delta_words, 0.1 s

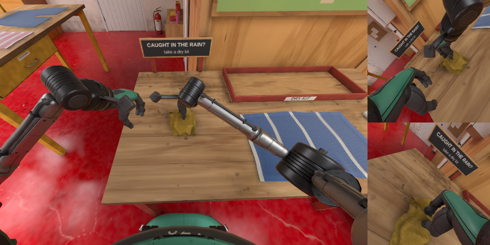R -3 442 402, 0 100 0, -8 0 100, 7, tips 14 25 124, 24 46 124, 6 47 125, -10 41 57, -22 41 51. L -159 354 298, 1 100 0, -31 0 -95, 40, tips 15 -19 124, 23 -74 125, 6 -74 125, -10 -40 66, -21 -39 59. Base. Head 0 46. Camera 1316, 0 78 62, 100 0 0

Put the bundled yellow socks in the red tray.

R right 18 up 41 tipaway 0 close 7t506545479i492481489m497480486r499501499l501499500 L near 1 close 1t500500500i500501500m500500500r500500500l500500500 B500500500
